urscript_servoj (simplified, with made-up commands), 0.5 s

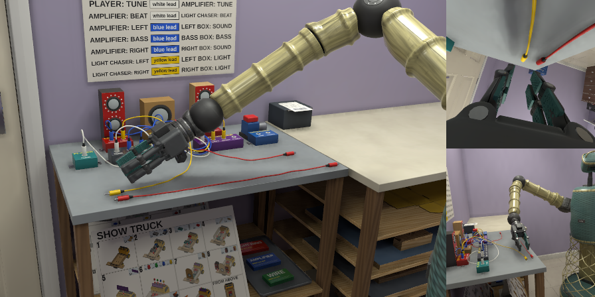R joints 124 29 36 97 50 -16 63, 889 -19 66, 43 77 -47, -87 49 0, 34. Torso joints 525. Base. Camera 131 739 503, 51 -79 -34, -83 -55 3
servoj([2.1719, 0.4985, 0.6239, 1.6879, 0.8662, -0.2765, 1.1022])
rq_move(178)
set_torso([0.525])
set_base([0.000, 0.000, 0.0000])

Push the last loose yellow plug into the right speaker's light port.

servoj([2.1128, 0.4803, 0.6605, 1.6514, 0.8734, -0.2584, 1.0783])
rq_move(210)
set_base([0.000, 0.000, 0.0003])
